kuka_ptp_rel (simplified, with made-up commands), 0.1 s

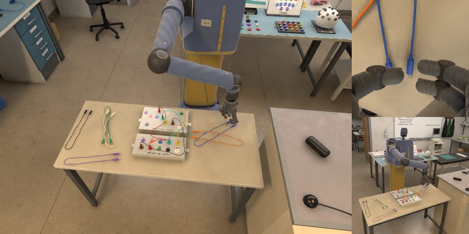R joints 88 13 -109 108 -65 -6 -23, 592 116 46, -5 11 -99, -90 -44 0, 17, tips 0 -21 158, 15 19 160, -15 19 160. Torso joints 729. Base. Camera 1591 -227 1249, -64 -1 -77, -1 100 0

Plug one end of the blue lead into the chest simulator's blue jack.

PTP_REL {A1 -0.65, A2 -0.06, A3 -0.36, A4 -0.50, A5 0.36, A6 -0.53, A7 -0.50}
GRIP(17.0)
